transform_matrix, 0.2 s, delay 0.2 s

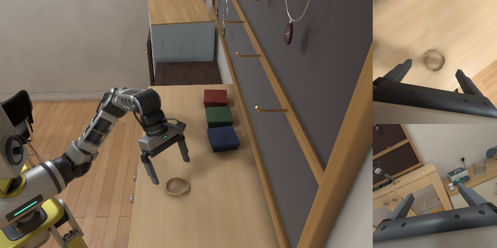R 383 -299 49, 77 63 -12, 61 -78 -17, 110. L 465 325 66, 39 -1 -92, -3 -100 -1, 110. Camera 940 -104 724, -55 57 -61, 73 69 -1
right matrix: 0.197 0.607 0.770 0.383 -0.057 -0.777 0.627 -0.299 0.979 -0.167 -0.118 0.049; gripper: 0.110
left matrix: 0.922 -0.031 0.385 0.465 -0.031 -1.000 -0.006 0.325 0.385 -0.007 -0.923 0.066; gripper: 0.110

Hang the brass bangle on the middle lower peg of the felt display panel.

left matrix: 0.919 -0.031 0.393 0.478 -0.029 -1.000 -0.009 0.326 0.393 -0.003 -0.919 0.038; gripper: 0.091
